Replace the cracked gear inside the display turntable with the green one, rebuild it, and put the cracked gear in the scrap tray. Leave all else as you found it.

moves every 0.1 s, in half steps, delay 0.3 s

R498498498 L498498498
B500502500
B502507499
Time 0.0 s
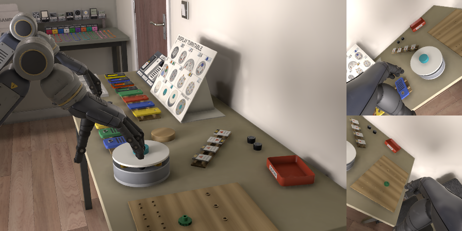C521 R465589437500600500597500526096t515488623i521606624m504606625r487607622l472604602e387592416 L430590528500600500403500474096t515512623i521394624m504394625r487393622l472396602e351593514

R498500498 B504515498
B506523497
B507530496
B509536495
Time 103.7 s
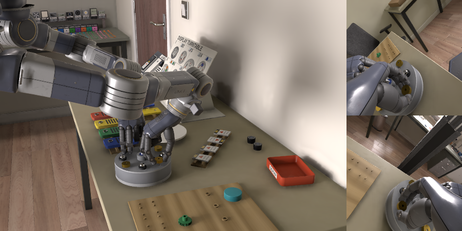C521 R487630509500600500402500479015t515532624i523562625m506562624r490543556l478541551e471565457 L463631531500600500471500596015t514467624i524437625m506438625r491460559l479459554e410577618

L498498498502402500500
Ri499491497m500494498 L498498500500398500500
L498498500500404500500r500499499
L496496500502418502500
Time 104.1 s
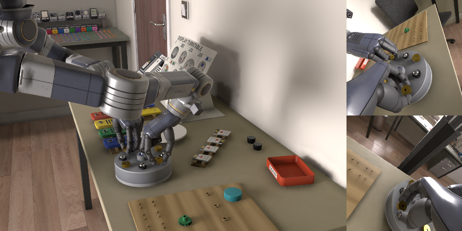C521 R487630509500600500402500479015t515532624i523562625m506562624r490543556l478541551e471565457 L462631531500600500417500555015t514467624i524437625m506438625r490459557l478458551e401594610

L496498500504438502500
L496500500504462502500
L496500500502480502500
hold
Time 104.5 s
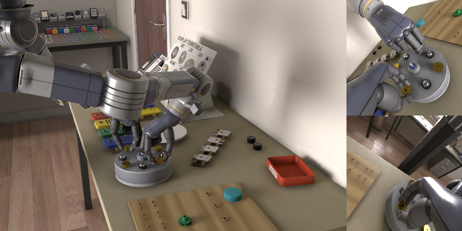C521 R487630509500600500402500479015t514532623i524562625m506562625r490543556l478541551e471565457 L463630530500600499400500493015t515468624i524438625m506438624r490458556l478458551e401608592

hold
R496498498500526500500t504517494i498491497m500493497 L498498500502526500500
R498496498500554500500t504516495i498492497e498510454 L498498500500554500500t502484495m500506498r500499500e491464563
R498496498500570500500t503515496m500494498 L498496500500572500500t502485495i498509497
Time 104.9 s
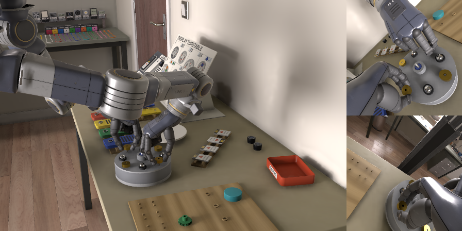C521 R487630509500600500402500479015t514532623i524562625m506562625r490543556l478541551e471565457 L462630531500600500402500479015t515468624i524437625m506438624r490458556l478458551e402610589

R498496498500578500500t502514496i498493498m500495498 L498496500500578500500t502486495m500505498
R498496498502580500500e484522419 L498496498500580500500t502486496
R498494496502580500500t502514496 L498496498500582500500t502487496i498508497
R498496496500580500500t502513496 L498496500498582500500
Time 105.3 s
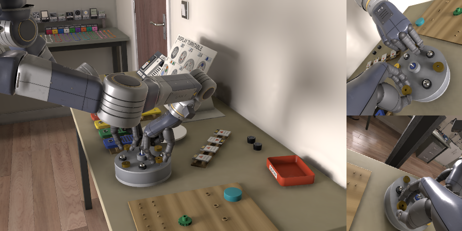C521 R487629509500600499402500520015t515531624i524562625m506562625r490543556l478541551e470568445 L463629531500600500402500520015t515468624i524437625m506438625r490457556l478458551e400600604

R500494498500576500500m500495498e472518430 L500494500498574500500
R502486498500552500500 L504486502498544500500i499508498m499504498
R506480498500528500500t502512496 L508478505
R510482499502526500500 L526478518498494500500
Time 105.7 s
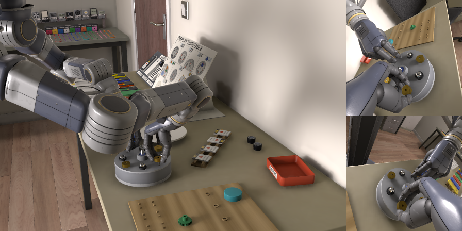C521 R487629508500600500431500572016t515532624i523563625m506562625r490543556l478541551e464573428 L462629531500600501431499572015t515468624i524437625m506438625r490457556l478458551e405584616

R514488497500532500500 L547484534500484500500
R518492497500534500500 L566492547500476500500
R520494496500534500500e492496481 L574498552500472500500e512490499
R518496497500536500500e492494481 L577508554500472498500e514492497
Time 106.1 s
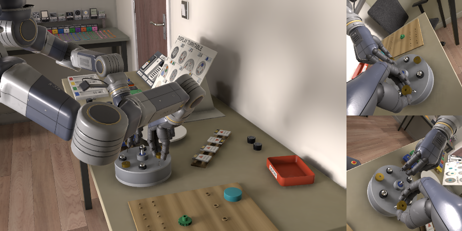C521 R489625508500600500453500588016t516532624i523563625m506562625r490543556l478541551e462573422 L467625534500600500437500578015t515468624i524437625m505438624r490457556l478458551e407580618

R518498495500536498500e490498481 L570520549500476498500t501488497
R516498497500536498500t500512497i499493498e491500483 L547538534500482500500
R516498497500536500500e493498485 L526554520502490500500
R516498497500536500500e495496486 L509564507502496498500
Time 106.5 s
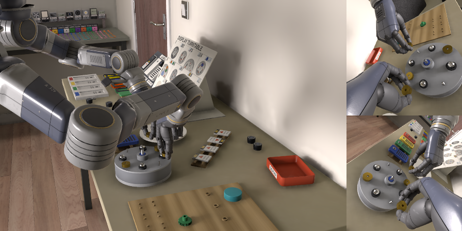C521 R494624507500600500478500598016t516532624i523563625m506562625r490543556l478541551e460572418 L484626545500600500423500564015t515468624i524437625m505438624r490457556l478458551e409579617

R518498497500536500500e495496488 L500562500
R518500497500536500500e495496490 L498548500
R518502497500536498500e495498492 L498528500
R518504497500536498500e498496494 L498512498
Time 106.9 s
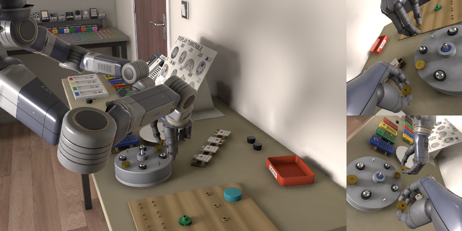C521 R498624507500600500506500600016t515532624i524563625m506562625r490543556l478541551e459571415 L489638549500600500419500559015t514468624i524438625m505438624r490457556l478458551e409584614

R516506497502536500500e500496496
R518508497502536500500
R518514499500534500500
R516530499500532500500
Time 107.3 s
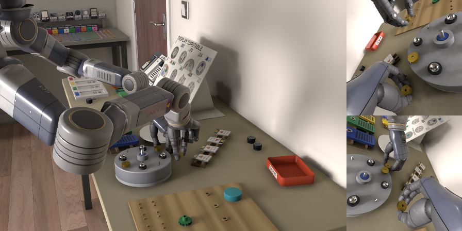C521 R502625506500600500532500595016t515532624i524563625m506562625r490543556l478541551e458570413 L489643549500600500419500559015t514468624i524438625m505438624r490457556l478458551e408586614

R512546497500528500500
R506560498500516500500e495526512
R502566500e495526514 Lt502487496m501503499
R498552500
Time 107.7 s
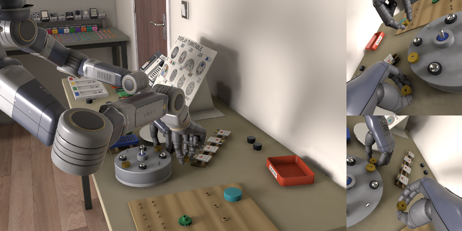C521 R506630506500600500555500583016t515532624i524563625m506562625r490543556l478541551e457574414 L489643549500600500419500559015t514468624i524438625m505438624r490457556l478458551e408586614

R498530500
R498512498
Rt503512496
hold
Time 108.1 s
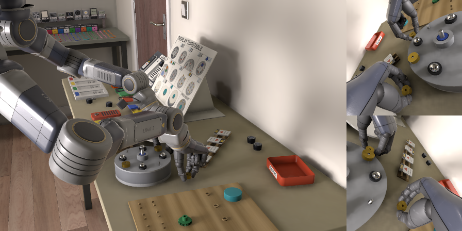C521 R507643505500600500559500581016t515532624i524563625m506562625r490543556l478541551e456578416 L489643549500600500419500559015t514468624i524438625m506438625r490457556l478458551e408586614

hold
Rt501506499i499496499m500497499 Lt501494499i499504499m500502500
Rt499500500i500499500m500500501 Lt500499500i500500501m500501500
R500498500t499499500i500502500m500502500 L498500500t500502500i500498500m500499500
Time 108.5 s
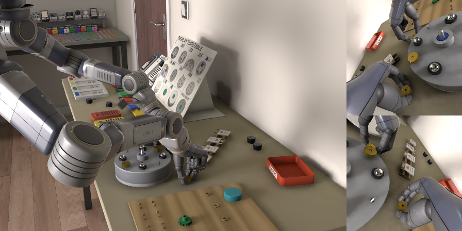C521 R507643505500600500559500581016t516532624i524563625m506562625r490543556l478541551e456579416 L489643549500600500419500559015t514468624i524438625m506438625r490457556l478458551e408586614

R500494500t499498500i500503500m500503500 L498496500t500503500i500497500m500497500
R500480500498502500500t499497500i500504500m500504500 L498482500500502500500t500504500i500496500m500496500
R498460500500504500500t500497500i500504500m500504500 L498462498500506500500t500505500i500495500m500494500r500501502l500501501
R494436500500510500500t500497500r500500501l500500501 L498440498500516500500t501504500i499497500m500497500r500500504l501503503
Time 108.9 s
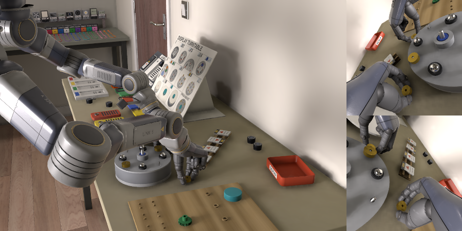C521 R507643505500600500559500581019t515530624i524564625m506564625r490543556l478541551e456578416 L489643549500600500419500559018t514470624i525436626m506437625r490457556l478458551e408586614

R490420499500516500500t500498500m500502500r500499504l501499504e511464489 L496430496500526500500m500498500r500502506l500502504
R470426500500522500500t500498500l500499503e507472489 L496436494500530500500r500501503l501502506
R448442500500528500500r500498506l501498505e497490490 L497450488500532500500r500503504
R422464500500532500500r500500504l500500503e492508495 L497464484500536500500r500502503l501500504
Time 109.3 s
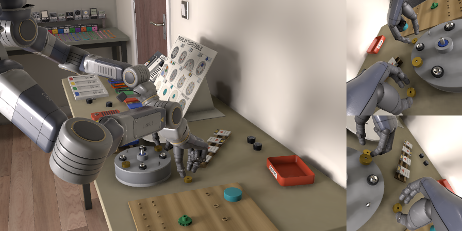C521 R506633505500600500563500578026t515527624i524568625m506568625r490543556l478541551e457573414 L489634549500600500424500565028t514475624i524431626m506432625r490458559l478460553e411580616

R402484502500536500500r500501504l500500503 L495474482500536500500r500501503l500500502
R394496502498536500500r500500502l500500502 L494482480500536500500r500500502l500500502
R394498502498536500500r500500502 L494488478500536500500
R396504502500534502500l501500501e497542536 L494494478500536500500r500499501
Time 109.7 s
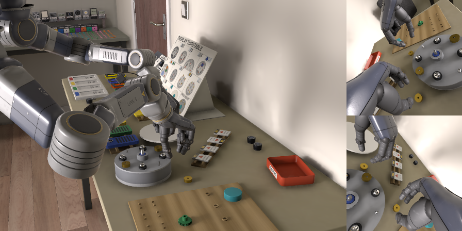C521 R493622506500600500578500562028t514525624i524569625m506568625r490541563l478540556e455575412 L489624546500600500443500582029t515475624i524431626m506431625r490461564l479461558e416574617

R404512502500532502500r500499501l501500501e499540542 L494496478500534500500
R430520500498522500500r500499501e497534536 L494498476500534500500
R458526499498512500500e496524522 L494500476500536500500
R482518499l500499501 L494500476500536500500
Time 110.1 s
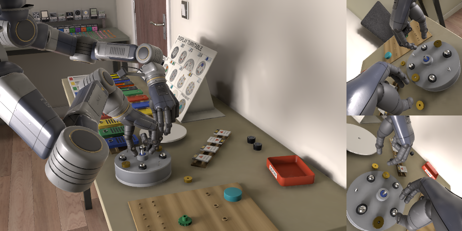C521 R471622506500600501592500539028t514525624i524569625m506568625r490541565l478540558e454584419 L488622542500600500468500595029t515475624i524431626m506431625r490460565l479461560e421574613

R494506500r500500501 L494502474500536500500
L494506474500536500500e534492473
L492508477500534500500
L495516482500528500500
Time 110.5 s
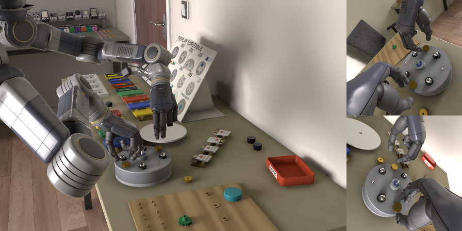C521 R464626507500600500595500531028t514525624i524569625m506568625r490540565l478539559e453587422 L487622537500600500494500600029t515475624i524431626m506431625r490459566l479461560e428574608

L495522486500520500500
L495514492500510500500
L498504498
hold
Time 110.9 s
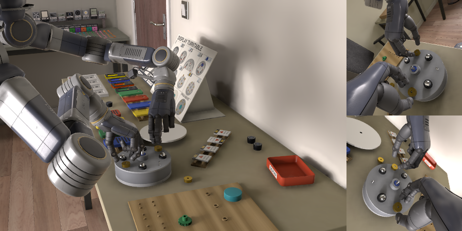C521 R464626507500600500595500531028t514525624i524569625m506568625r490540566l478539560e453587422 L486625532500600500518500598029t515475624i524431626m506431625r490459566l479461560e433574603

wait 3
R498500500500502500500
R500500500
hold
hold
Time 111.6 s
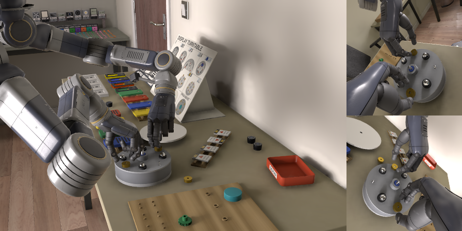C521 R464626507500600500595500531028t514525624i524569625m506568625r490540566l478539560e453587422 L486626532500600500520500598029t515475624i524431626m506431625r490459566l479461560e434574603

hold
R502508500 L500508500
R504516502 L500518500
R502520502 L500522500
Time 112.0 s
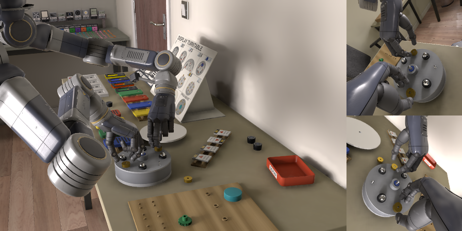C521 R464626507500600500595500531028t514525624i524569625m506568625r490540566l478539560e453587422 L486626532500600500520500598029t515475624i524431626m506431625r490459566l479461560e434574603

R498518502 L498520500
R498512500
L498502500
hold
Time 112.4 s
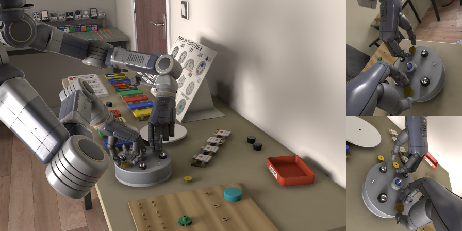C521 R465630507500600500595500531028t514525624i524569625m506568625r490540566l478539560e452588422 L486631532500600500520500598029t515475624i524431626m506431625r490459566l479461560e433576602

hold
R498498498500498500500t501503500i500496500m500496500 L500500498t500496500i500505500m500504500
Rt501504500i500495500m500495500 L502500500500498500500t500495500i500506500m500505500
R498500496500498500500i500495500m500495500 Lt500495500i500506500
R500500498500496500500t500503500i500495500m500495500 L498500500502496500500t500495500i500506500m500505500
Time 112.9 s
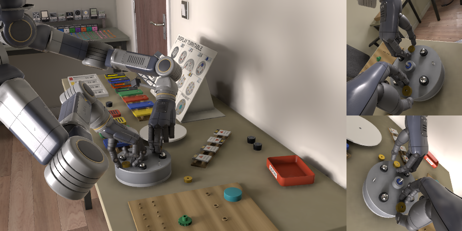C521 R465631507500600500595500531027t515526624i524568625m506568625r490540566l478539560e452588421 L486631532500600500520500598028t515475624i524432626m506432625r490459566l479461560e433576601

R500498500500492500500t500503500i500495500m500495500 L498500500502492500500t500496500i500502499m500505500
R498500500500488500500t500505499i499497499m500498499 L498500502500488500500t500499500i500503499m499500500
R498500498500482500500t502519494i498492497m500493496r500500497l501501498 L498500502500482500500t501487496i498509497m499504498r500500499l500500499e489500513
R498500500500474500500t503531487i497486494m499488493 L498500500500476500500t503476491i497515495m499510495r500500497l501500497
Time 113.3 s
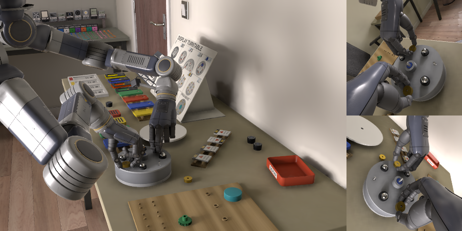C521 R465631507500600500594500535018t515528624i524563626m506561625r490540566l478539560e452587420 L486631532500600500517500599018t515470625i524436626m506438625r490459566l479461560e433576602

R500498500502470500500t503532486i497483493m499487493r500500497l501501497e504466470 L498498500500470500500t504471488i497517494m500513494
R500498500502470500500t504533486i498481493m499486494r500500497l501500497 L498498500500468500500t505473489r500500497
R500498500500468500500i498481493m500487494r500500497 L498498500500468498500t505476490m500511495r500500497l501500497
R500498500500470500500r500500497l500500498 L498498500500470498500t504482494i498513496m499508497
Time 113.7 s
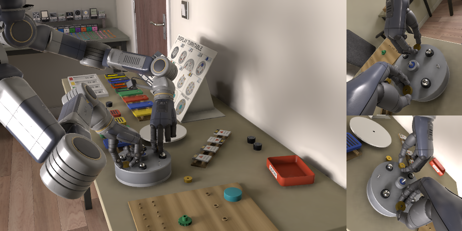C521 R464631507500600500586501551014t515532623i523562625m505558623r490540564l479540557e452583415 L486631532500600500499500600014t514467624i524437626m506439624r490460563l479461557e429577605

R500498500500482500500t504527489i497485495m500491496r500500497l500500498 L498498498500482500500t504483494m499507497r500500497
Rt503520492i497489496m499494497l500500498 L498498498500494500500t504484495r499500497l500500498
Rt502516495i497491497m499496498r500501497l500501498 Lt504485495i498512497m500506498l500500498
Rt502514495i498492497l500501498 Li498511497m500505498r500499498
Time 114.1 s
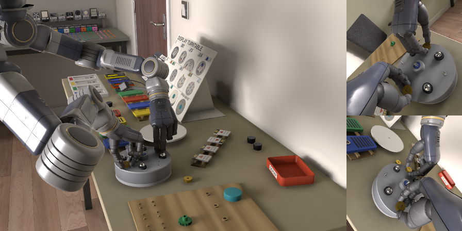C521 R465631507500600500575501567013t515531624i525561625m506558624r490540560l479540555e453577410 L486631532500600500479500598014t514468624i524437626m506440625r491460560l480461555e425578608

R498498500500496498500t502512497i499493498m500497499 L498498500500498500500t503488497i498508498m500504499r500499499
R500498500500480498500t501504499i500498499m500499499r500499501l500499500 L498500500500480500500t501496499i499503499m500501499e493494509
R500500500500460500500t500501500i501500500m501500500l500499501 L498500500500464500500t500501500i500500499m500500499r500501501l500500501
R498500498500438502500t500501500i501500500m501500500e525408482 L498500502500464500500t500499500
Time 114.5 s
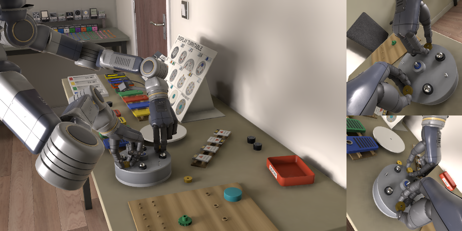C521 R465631507500600500574500568015t515531624i524562625m506559624r490541557l478541552e453576410 L486631532500600500478500598014t514468624i525438626m506440625r490459558l479461553e425578608

R496500498500424502500i500499500m500499500 L498500500500472500500t500499500
R498500500500434502500t500503499i498497499m500499500r500500507l501499506e541372517 L498498500500480500500i500501500m500501500
R498500500502448500500t501507498i498495498m500497499r500501505l501500505 L498498500500484500500
R498500498502456500500t501510497i498493498m500496498r500502501l501501501e525424534 L498500500500486500500e498500500
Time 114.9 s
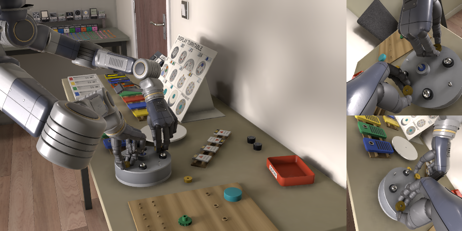C521 R465631507500600499539501592017t515530624i525564626m506560625r490540559l478540553e458558407 L486631532500600500455500589017t514470624i525437625m506439624r490460559l479461554e422578611

R500500498500458500500t501511497r500500497l501501497e509478515 L498500500500488498500t501498499e498500500
R500500500500452500500t501513497i499491498m499495498r500500497l501500498e493546489 L498500500500486498500i499502500
R498498500500446500500r500500497l500500498e485588483 L498500498502484500500t501498499m500502500
R498498500500442502500t500512497m500495498l500500498 L498498498502484500500t500498500
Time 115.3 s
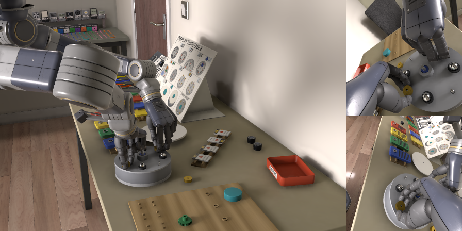C521 R465631507500600499504501600015t516531624i524564626m506559624r490541562l479540556e463543413 L486631532500600499446500584017t514470624i525436626m506439625r490460559l479461554e421578611

R498500500500430502500t500510497i498492498m500496498r500501497 L498500500500480500500t502497500i499504499m501500500r500500507l500500506
R498500500500418500500t500506498i498493498m500497499r500501497l500501498 L498500500500476500500t502492498i499505498m500501499r500499505l500500504
R496500500500414500500t499504499i499495498m500498499 L498500500500476500500m500502499r499498501l500499500
R498500500500414500500t499503499m500499499r499501499e532510572 L498500500500474500500t501494498m500502499r500500497l501499497
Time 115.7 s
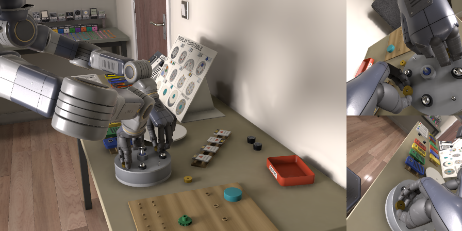C521 R465631507500600500460500592014t516532624i524564626m506559624r490541559l479540553e462558413 L486631532500600500435500576017t514470624i524437626m506439625r491460560l479461555e420579612

R498500498500418500500 L496500500500456500500t501494498r500500497
R498498498498426500500t500505499i499493499m500497499r500501501 L496500498500440500500t501492498i499506499m500503499r500500497l501499498e496534478
R498498498498452500500t500508498i498491498m500495498r500501500 L498498498500456500500t502489497i499507498m500504498l500499498
Rt501510498m500494498 Lt502488497i498508498m500505498r500499497l500500498
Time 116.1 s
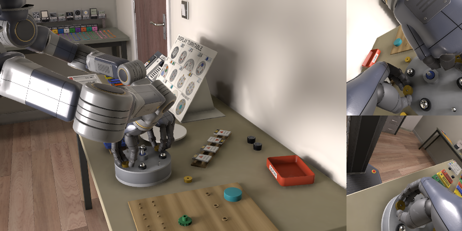C521 R465631508500600501414500550016t515532624i524565626m506560624r490542557l478541552e468562426 L486631532500600500418500558016t514469624i524437625m506439625r490460561l479460555e418583610

Rt501509498i499493498r500500499l500501499 Lt502489497i498507498l500500498
Rt501507498m500496499r500500499 Lm500504499r500499498l500499498
Rt501504498i499495498m500498499 Lt502490497i499506498m499503499
Rt501503499 Lt502491498r499499499
